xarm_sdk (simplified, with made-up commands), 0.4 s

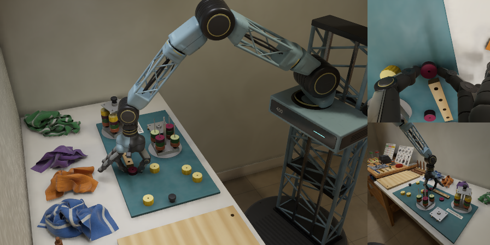R 735 -296 37, 1 -1 -100, 82 -57 2, 36, tips 0 -30 176, 30 125 157, 0 29 179, -30 119 162. Camera 1274 897 1104, -46 -70 -55, -83 55 0
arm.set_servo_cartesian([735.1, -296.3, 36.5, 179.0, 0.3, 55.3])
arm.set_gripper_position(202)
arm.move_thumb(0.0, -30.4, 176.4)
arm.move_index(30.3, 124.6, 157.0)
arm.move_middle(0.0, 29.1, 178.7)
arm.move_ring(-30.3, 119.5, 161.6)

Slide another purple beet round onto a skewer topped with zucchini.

arm.set_servo_cartesian([734.8, -297.3, 50.1, 179.1, 0.3, 57.3])
arm.set_gripper_position(110)
arm.move_thumb(0.0, -24.4, 174.4)
arm.move_index(30.3, 115.2, 164.3)
arm.move_middle(0.0, 18.0, 175.4)
arm.move_ring(-30.3, 112.5, 166.8)
